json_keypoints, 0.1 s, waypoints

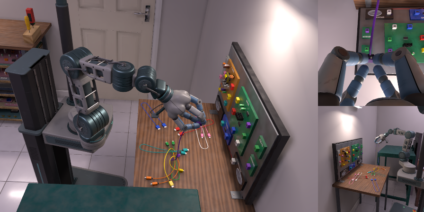R 597 -153 421, 78 12 -61, 31 78 55, 20, tips 0 -19 154, 17 0 154, 0 20 158, -20 0 157. Base. Camera 528 -918 1068, -9 78 -62, 98 18 9
{"arm": {"points": [503.2, -167.6, 494.7, 591.0, -168.7, 410.5, 603.3, -137.8, 432.3], "thumb": [0.0, -18.9, 154.3], "index": [16.7, 0.0, 153.8], "middle": [0.0, 19.9, 157.6], "ring": [-19.5, 0.0, 157.5]}, "base": [0.0, 0.0, 0.000]}

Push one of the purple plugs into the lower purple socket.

{"arm": {"points": [542.7, -187.1, 425.7, 633.9, -182.4, 346.9, 641.1, -164.2, 359.9], "thumb": [0.0, 8.4, 137.6], "index": [-24.1, -1.0, 117.8], "middle": [0.0, 20.3, 158.0], "ring": [-19.8, 0.0, 157.6]}, "base": [-0.1, 0.0, 0.000]}
